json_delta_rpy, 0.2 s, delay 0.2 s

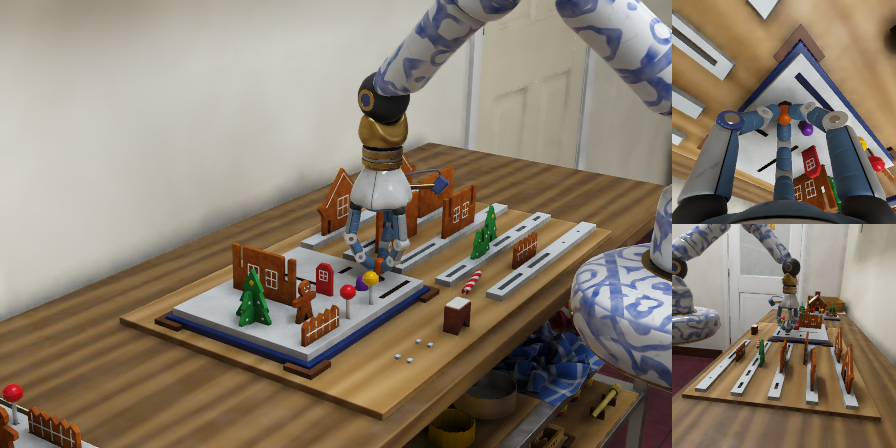R 509 -72 845, -1 0 -100, 16 99 0, 11, tips 0 -13 146, 12 7 145, -12 7 145. Camera 314 1274 1397, 18 -92 -34, -98 -20 1

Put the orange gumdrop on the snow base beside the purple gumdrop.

{"arm": {"rotation": {"roll": 0.1, "pitch": 0.0, "yaw": 0.0}, "grip": 0.00}}
